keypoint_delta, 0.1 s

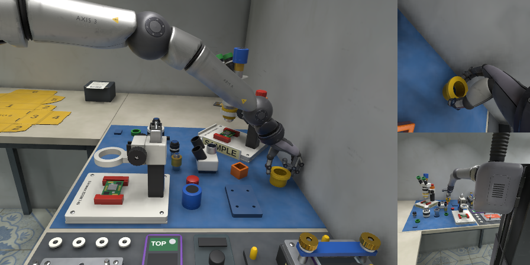R 251 375 602, 1 100 0, 100 -1 7, 50, tips 13 6 104, 20 68 106, 6 69 105, -8 34 53. Base. Camera 413, 3 42 91, 100 -7 0

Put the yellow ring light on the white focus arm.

R502498499512500501483502499t501518498i499494499m500490498r500500498 B500500500
